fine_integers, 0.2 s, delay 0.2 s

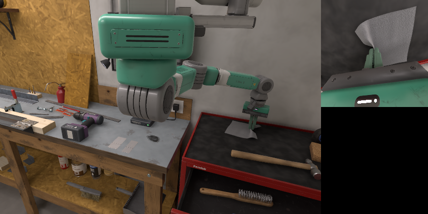R 527 356 93, 0 0 -100, -83 56 0, 2. Base. Camera -7 -474 585, 8 91 -41, 100 -8 2
52695,35620,9277,-14724,27687,13,238,0,0,0

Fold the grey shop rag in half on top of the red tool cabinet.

49241,37873,10413,-14752,27715,8,433,-11,4,-1
